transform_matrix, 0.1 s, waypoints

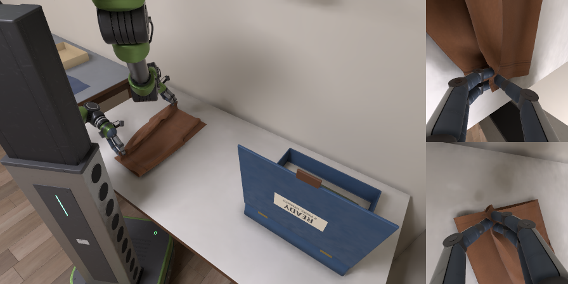R 624 -172 60, 2 -63 -77, -56 -64 52, 0, tips 0 -15 143, 12 -2 145, -12 -1 145. L 211 -34 46, -30 -53 -80, -46 -65 60, 0, tips 0 2 145, 12 -12 147, -12 -12 146. Base. Camera -652 -554 965, 73 9 -67, 14 -99 2
right matrix: 0.825 -0.565 0.017 0.624 -0.429 -0.645 -0.633 -0.172 0.368 0.515 -0.774 0.060; gripper: 0.000; thumb: 0.000 -0.015 0.143; index: 0.012 -0.002 0.145; middle: -0.012 -0.001 0.145
left matrix: 0.834 -0.464 -0.297 0.211 -0.549 -0.650 -0.525 -0.034 0.051 0.602 -0.797 0.046; gripper: 0.000; thumb: 0.000 0.002 0.145; index: 0.012 -0.012 0.147; middle: -0.012 -0.012 0.146
base: 0.000 0.000 0.000

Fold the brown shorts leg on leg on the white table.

right matrix: 0.828 -0.561 0.006 0.630 -0.382 -0.571 -0.727 -0.161 0.411 0.600 -0.687 0.036; thumb: 0.000 0.001 0.136; index: 0.012 -0.015 0.137; middle: -0.012 -0.016 0.137
left matrix: 0.834 -0.428 -0.349 0.216 -0.550 -0.594 -0.586 -0.025 0.043 0.681 -0.731 0.031; thumb: 0.000 -0.021 0.131; index: 0.012 0.007 0.138; middle: -0.012 0.005 0.139
